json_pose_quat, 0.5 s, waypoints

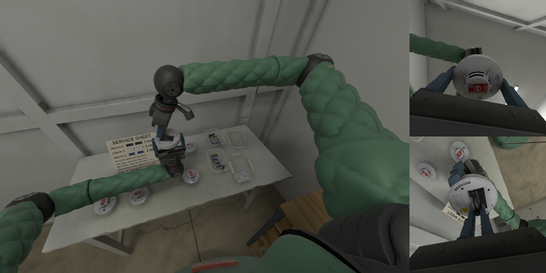R 573 20 412, 13 31 -94, -94 34 -1, 13. L 569 -2 378, 0 0 100, 0 100 0, 99. Base. Head -17 42. Camera 144 -25 758, 70 -22 -68, -29 -96 0
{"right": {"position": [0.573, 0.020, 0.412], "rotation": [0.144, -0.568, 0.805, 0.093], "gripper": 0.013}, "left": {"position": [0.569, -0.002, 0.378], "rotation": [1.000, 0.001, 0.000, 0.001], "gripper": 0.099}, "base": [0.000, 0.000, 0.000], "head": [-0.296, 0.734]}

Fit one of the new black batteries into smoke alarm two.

{"right": {"position": [0.573, 0.020, 0.409], "gripper": 0.026}, "left": {"position": [0.569, -0.002, 0.379], "gripper": 0.089}, "head": [-0.294, 0.733]}
